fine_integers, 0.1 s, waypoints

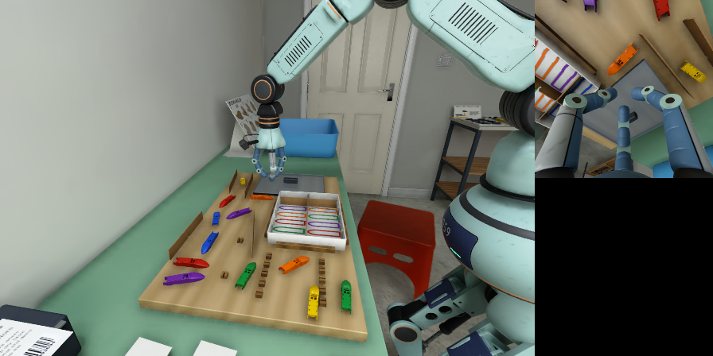R 535 -113 891, -1 -4 -100, 36 -93 3, 24, tips 0 -20 147, 17 10 146, -18 10 147. Base. Camera 378 592 1181, 21 -90 -39, -97 -22 -2
53456,-11259,89141,30552,5609,-196,2411,0,-1970,14683,1726,1022,14631,-1766,1023,14699,0,0,0

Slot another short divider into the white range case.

54216,-11583,89013,30958,2529,-57,2481,0,-1980,14682,1700,1017,14620,-1801,1020,14675,14,39,1
